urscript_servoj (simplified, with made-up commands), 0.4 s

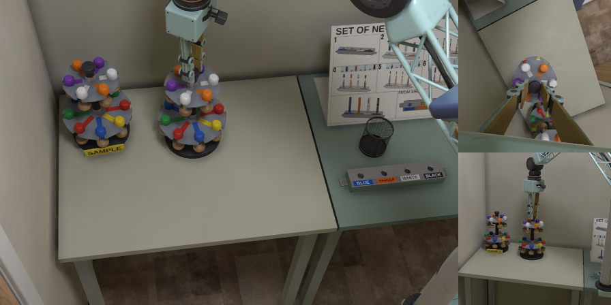R joints -45 43 78 0 60 167, 671 636 1076, 0 0 -100, -84 54 0, 34. Torso joints 142. Camera -424 761 2296, 55 -12 -82, -15 -99 5
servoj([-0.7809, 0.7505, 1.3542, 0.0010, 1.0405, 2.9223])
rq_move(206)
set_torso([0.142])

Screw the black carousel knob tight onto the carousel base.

servoj([-0.7811, 0.7495, 1.3517, 0.0010, 1.0445, 2.9482])
rq_move(183)
